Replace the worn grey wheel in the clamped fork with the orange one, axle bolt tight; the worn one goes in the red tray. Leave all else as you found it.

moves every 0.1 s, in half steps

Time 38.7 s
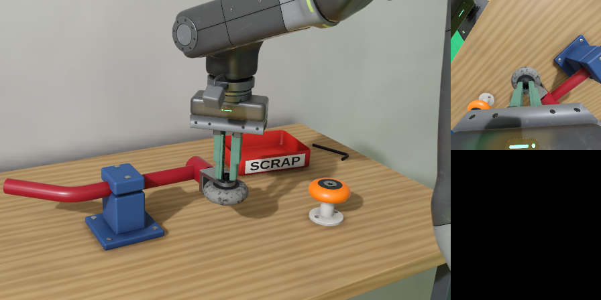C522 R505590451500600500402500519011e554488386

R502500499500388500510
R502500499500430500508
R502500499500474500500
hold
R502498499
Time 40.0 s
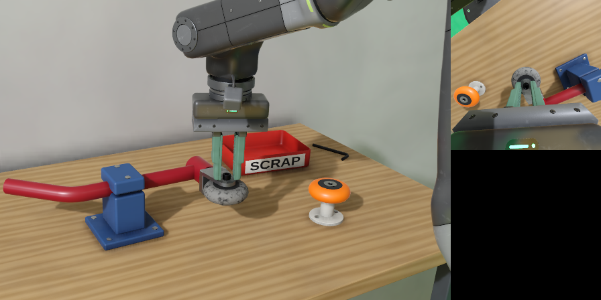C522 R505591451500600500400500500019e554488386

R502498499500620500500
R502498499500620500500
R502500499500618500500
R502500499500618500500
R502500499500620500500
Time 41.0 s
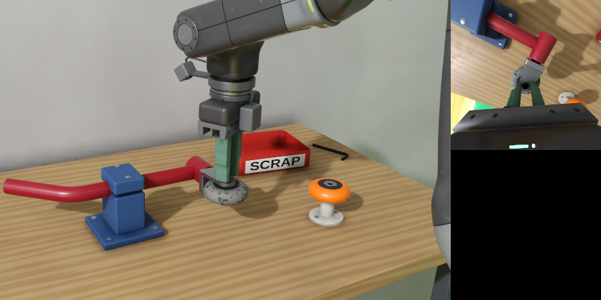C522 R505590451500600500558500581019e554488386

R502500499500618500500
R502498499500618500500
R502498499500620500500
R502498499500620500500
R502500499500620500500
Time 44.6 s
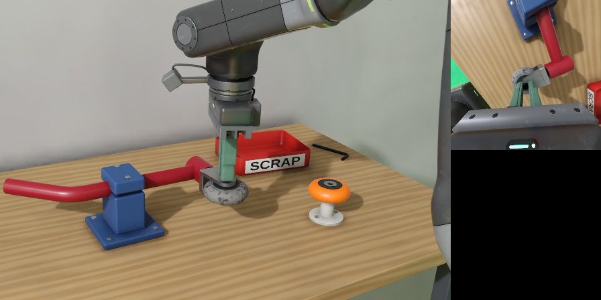C522 R504590451499600500472500596011e554488386

R503498498500380500500
R503498501500380500500
R503498501502380499500
R503498501502380499500
R503498501502380499500
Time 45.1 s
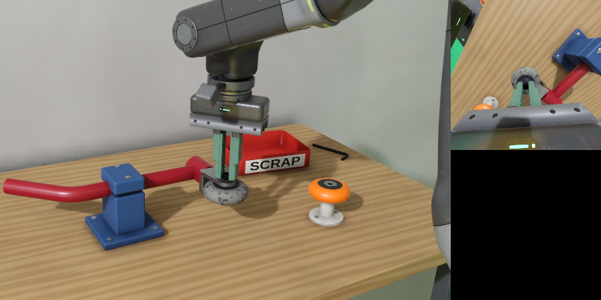C522 R505590451500600500402500519011e554488386

R503498501500390500510
R503498501500430500508
R503498501500472500500
hold
hold
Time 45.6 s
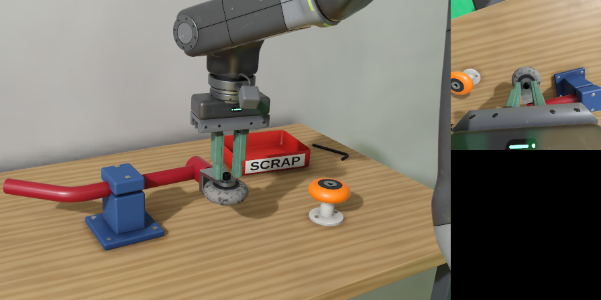C522 R505590451500600500406500465019e554488386

hold
hold
hold
R501500497500550500500
R501500497500598500500
R502498499500618500500
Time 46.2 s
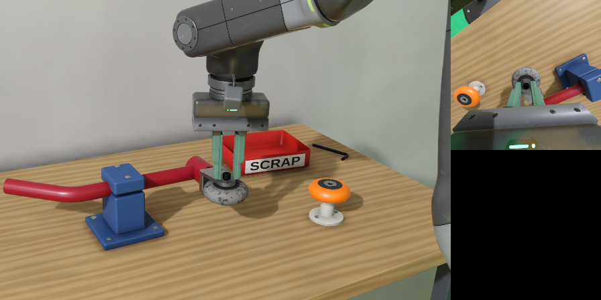C522 R505590451500600500400500500019e554488386

R502498499500620500500
R502500499500620500500
R502500499500618500500
R502498499500618500500
R500498500500620500500
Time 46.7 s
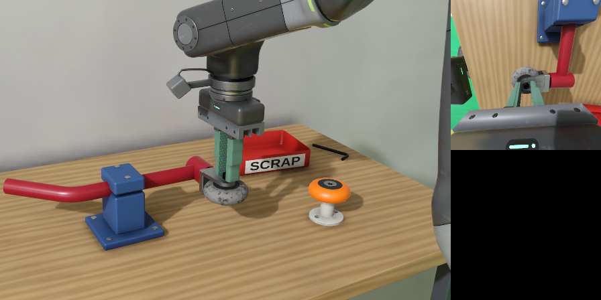C522 R505590451500600500444500583019e554488386

R500498500500620500500
R502500499500620500500
R502500499500620500500
R502498499500620500500
R502498499500620500500
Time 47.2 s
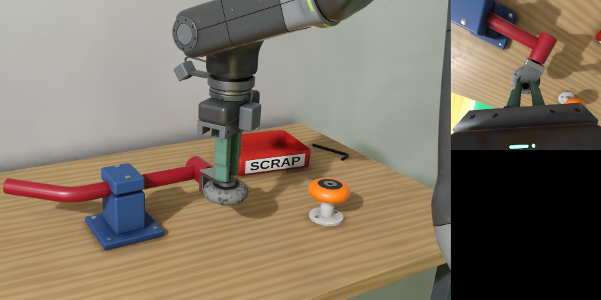C522 R505590451500600500558500581019e554488386

R502498499500620500500
R502500499500618500500
R502500499500618500500
R502500499500620500500
R502498499501620502500
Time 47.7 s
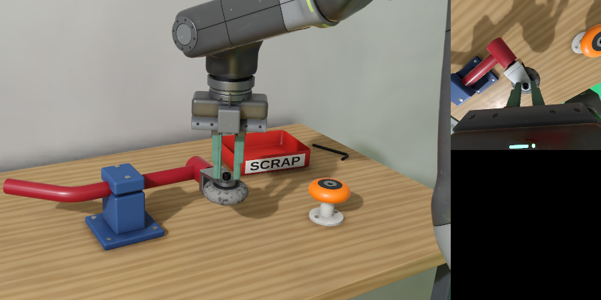C522 R505590451500600500599500485019e554488386

R502498499501620502500
R501498497500620500500
R501500497500620500500
R502500499500618500500
R502498499500618500500
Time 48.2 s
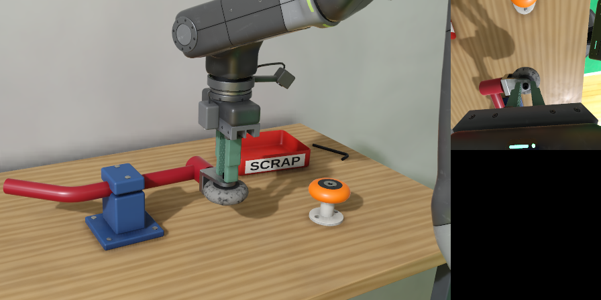C522 R505590451500600500532500405019e554488386

R500498500500612500481
R502498499501572502500
R502500499
R502498499500504500500
hold
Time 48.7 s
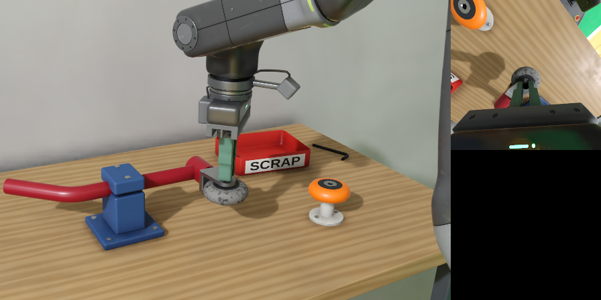C522 R505590451500600500479500402011e554488386

hold
R502498499500450500500
R502498499500402500500
R502498499500382500500
R502498499500382500500
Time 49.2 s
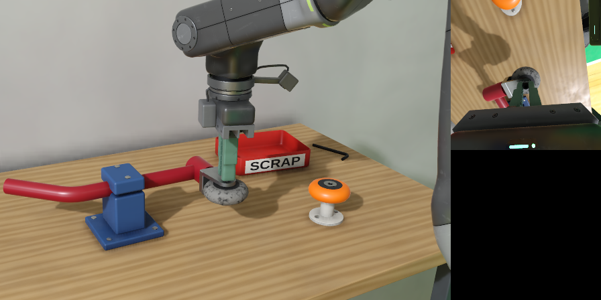C522 R505590451500600500535500406011e554488386

R502498499500380500500
R502498499500380500500
R502498499500380500500
R502498499500380500500
R502498499500382500500
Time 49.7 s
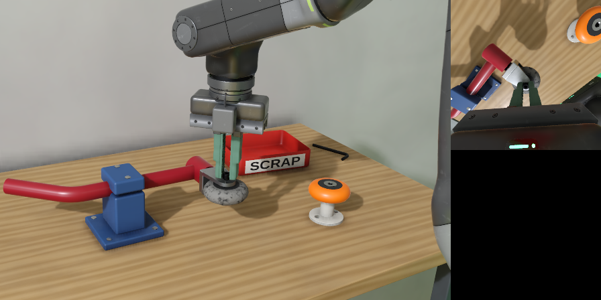C522 R505590451500600500597500477011e554488386

R502498499500382500500
R502498499500380500500
R502498499500380500500
R502498499500380500500
R502498499500380500500
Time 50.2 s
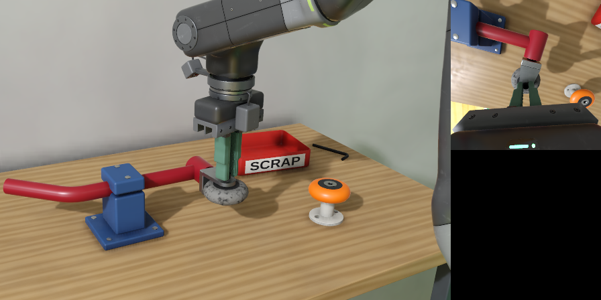C522 R505590451500600500556500583011e554488386

R502498499500380500500
R502498499500380500500
R502498499500380500500
R502498499500382500500
R502498499500382500500
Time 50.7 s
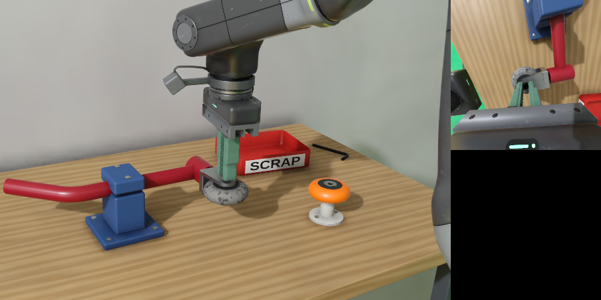C522 R505590451500600500461500592011e554488386

R502498499500380500500
R502498499500380500500
R502498499500380500500
R502498499500380500500
R502498499500388500510
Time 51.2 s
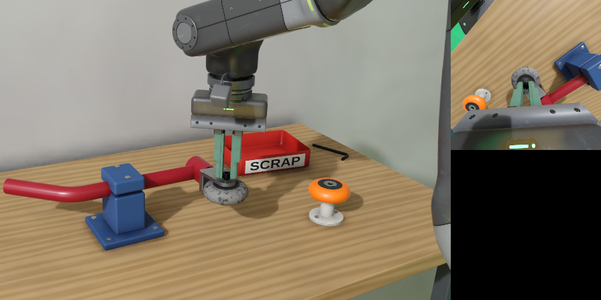C522 R505590451500600500400500508011e554488386

R502498499500430500508
R502498499500474500500
hold
hold
hold
hold
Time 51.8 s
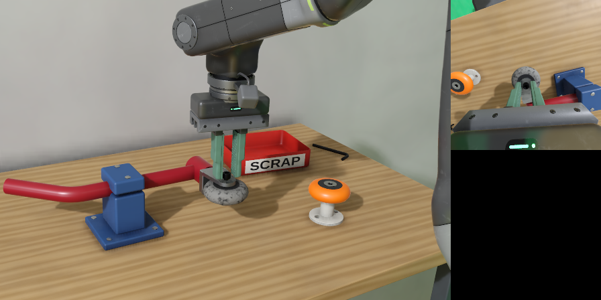C522 R505590451500600500406500466019e554488386

hold
R502500499500548500500
R502500499500596500500
R502500499500618500500
R502498499500620500500
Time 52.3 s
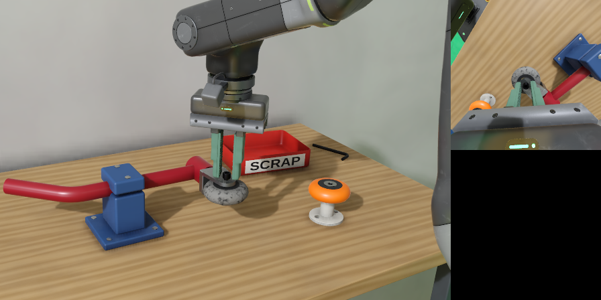C522 R505590451500600500402500521019e554488386

R502498499500620500500
R502498499500620500500
R502500499500620500500
R502500499500620500500
R502498499500618500500
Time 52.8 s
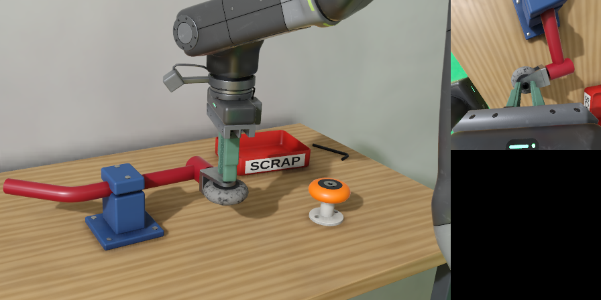C522 R505590451500600500485500599019e554488386

R502498499500618500500
R501498497500620500500
R501500497500620500500
R502500499500620500500
R502498499500620500500
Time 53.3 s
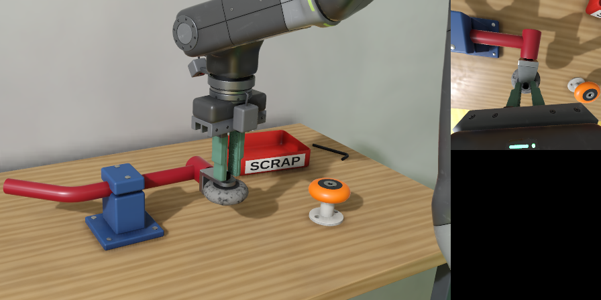C522 R505590451500600500581500558019e554488386

R502498499500620500500
R502498499500618500500
R502500499500618500500
R500500500500620500500
R502500499500620500500
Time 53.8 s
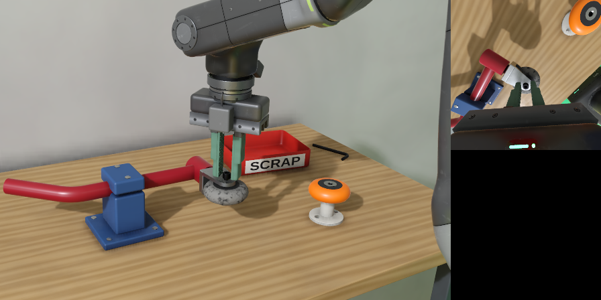C522 R505590451500600500589500454019e554488386

R502498499501620502500
R502498499501620502500
R502498499500620500500
R502500499500620500500
R502500499500610500481
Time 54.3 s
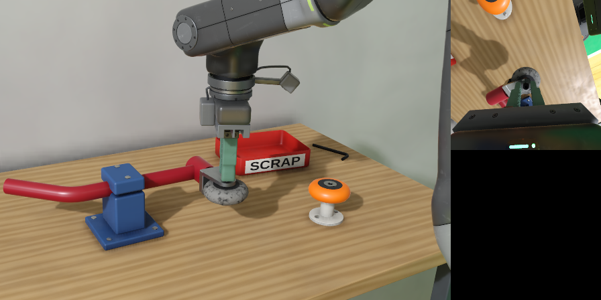C522 R505590451500600500500500400019e554488386

R502498499500570500500
hold
R502498499500504500500
hold
hold
R500498500500452500500
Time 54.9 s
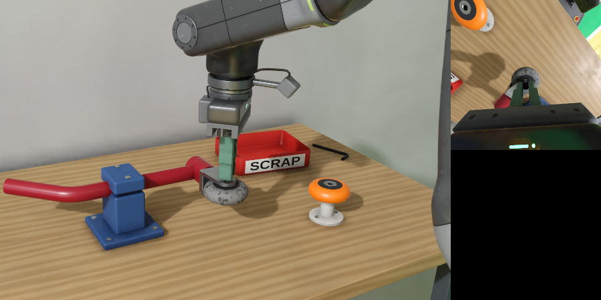C522 R505590451500600500483500401011e554488386

R500498500500402500500
R500498500501382502500
R502498499501380502500
R502498499500380500500
R502498499500380500500
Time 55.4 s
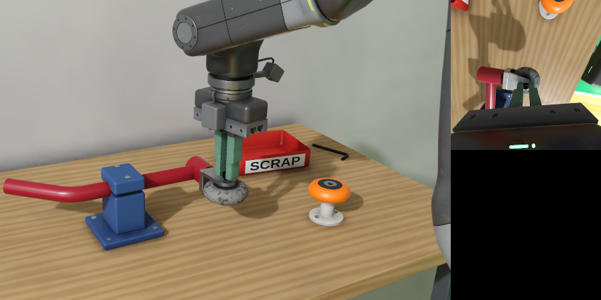C522 R505590451500600500579500438011e554488386

R501498497500382500500
R501498497500382500500
R501498497500380500500
R502498499500380500500
R502498499500380500500
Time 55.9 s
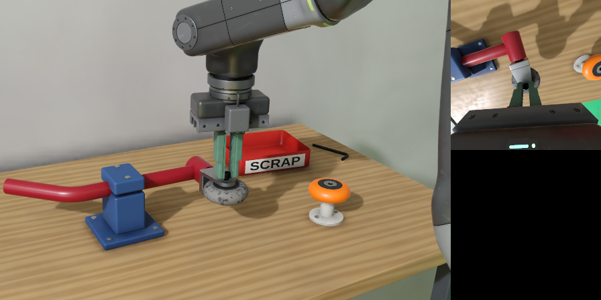C522 R505590451500600500591500541011e554488386

R503498498500380500500
R503498498500380500500
R503498498500380500500
R503498498500380500500
R503498498500382500500
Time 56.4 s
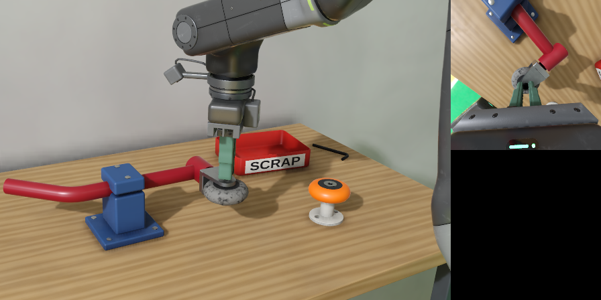C522 R504590451500600500515500599011e554488386

R503498498500382500500
R503498498500380500500
R503498498502380499500
R504498500502380499500
R503498501500380500500
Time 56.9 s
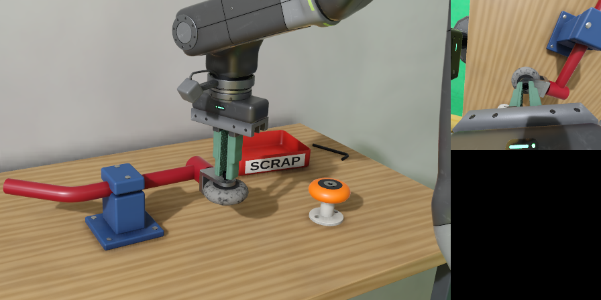C522 R504590451500600500413500550011e554488386

R503498501500380500500
R503498501500380500500
R503498501502388499510
R503498501502430499508
R503498501500474500500
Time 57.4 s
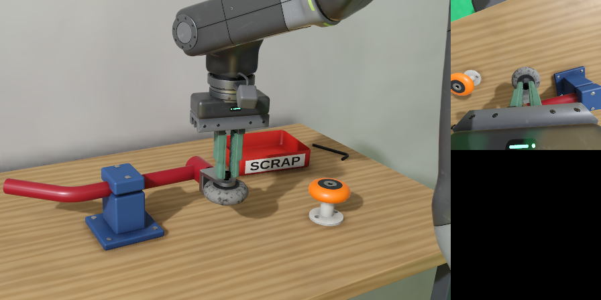C522 R505590451500600500406500466011e554488386

hold
hold
hold
hold
hold
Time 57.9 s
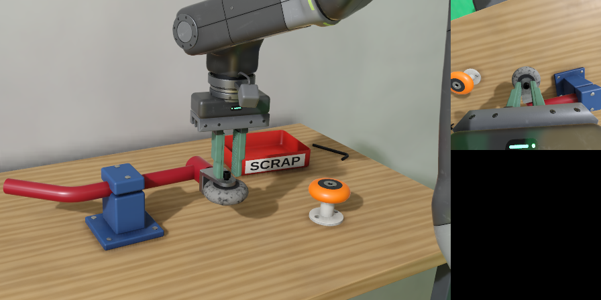C522 R505590451500600500406500466019e554488386

hold
hold
R501500497500548500500
R501500497500598500500
R502498499500618500500
R502498499500620500500
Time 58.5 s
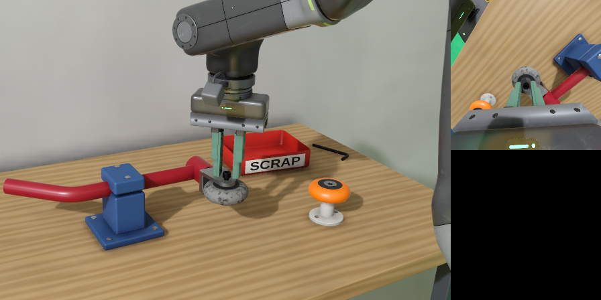C522 R505589451500600500405500532019e554488386

R502498499500620500500
R502500499500620500500
R500500500500618500500
R500500500500618500500
R502498499500620500500
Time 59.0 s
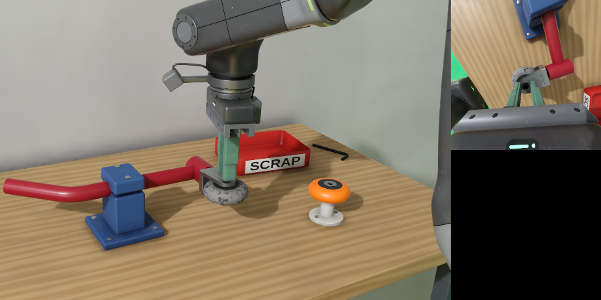C522 R505590451500600500485500599019e554488386

R502498499500620500500
R502498499500620500500
R502500499500620500500
R502500499500620500500
R502498499500620500500
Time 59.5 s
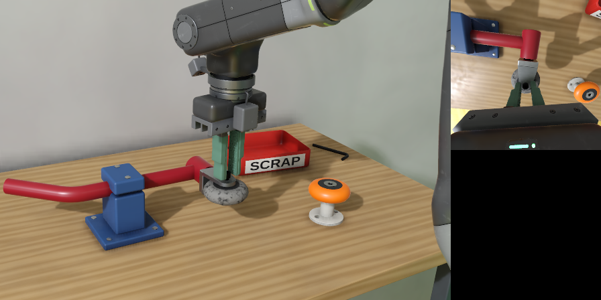C522 R505590451500600500581500558019e554488386

R502498499500618500500
R501498497500618500500
R501500497500620500500
R502500499500620500500
R502498499500620500500
